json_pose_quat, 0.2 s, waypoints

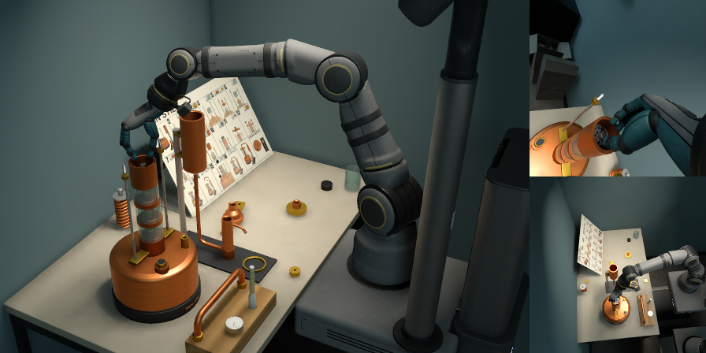R 572 104 1125, -1 1 -100, 82 58 0, 19, tips 12 21 105, 17 54 106, 3 52 106. Base. Camera -235 1093 1841, 39 -75 -53, -89 -46 0
{"arm": {"position": [0.572, 0.104, 1.125], "rotation": [0.008, -0.460, -0.888, -0.003], "gripper": 0.019, "thumb": [0.012, 0.021, 0.105], "index": [0.017, 0.054, 0.106], "middle": [0.003, 0.052, 0.106]}, "base": [0.000, 0.000, 0.000]}

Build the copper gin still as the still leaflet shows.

{"arm": {"position": [0.572, 0.104, 1.129], "rotation": [0.006, -0.459, -0.888, -0.006], "gripper": 0.018, "thumb": [0.012, 0.023, 0.105], "index": [0.017, 0.055, 0.106], "middle": [0.003, 0.055, 0.106]}, "base": [-0.001, 0.001, 0.000]}
